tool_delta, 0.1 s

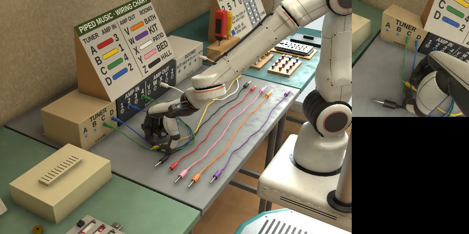R -53 800 1121, -15 98 -13, -69 -1 72, 9, tips 24 45 156, 25 88 157, 9 62 106, -14 58 94, -30 56 85. Base. Camera 800, 0 52 85, 100 0 0

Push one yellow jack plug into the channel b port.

R495496504498499516501t500499500i500499500m500500500r500500500l500500500 B500500500
